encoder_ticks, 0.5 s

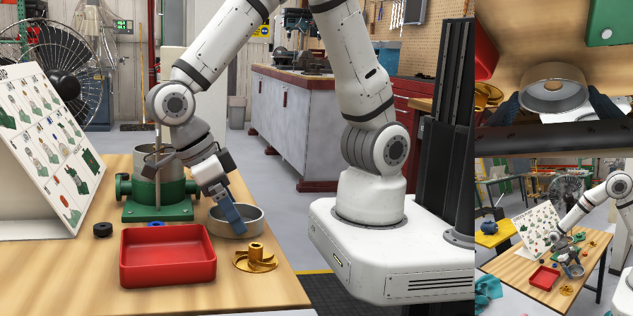R joints -19 21 117 9 70 14, 400 145 28, -50 0 -87, 0 -100 0, 100. Torso joints 370. Camera 516 869 319, -16 -96 -25, -99 15 3
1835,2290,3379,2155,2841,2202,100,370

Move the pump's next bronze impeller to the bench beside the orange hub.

1836,2278,3376,2154,2855,2205,110,370
